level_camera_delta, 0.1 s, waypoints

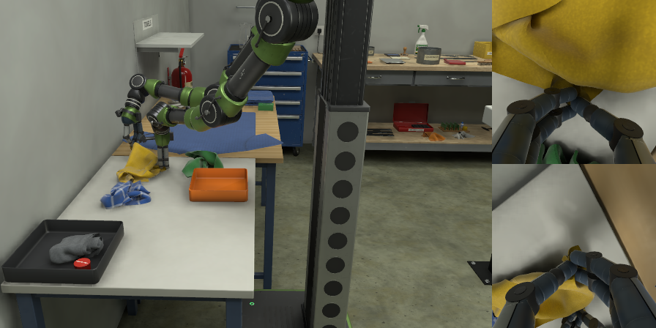R -451 603 1742, 0 100 0, 47 0 88, 0, tips 0 -5 145, 12 4 147, -12 5 147. L -317 665 1665, 0 100 0, -13 0 99, 0, tips 0 5 144, 12 -5 145, -12 -3 146. Base. Camera 686, 0 37 93, 100 -1 0

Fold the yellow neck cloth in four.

R510485495500505500501t500520489i500483492m500483491 L498475483500498501500t500481489i500514494m500516492 B500500500
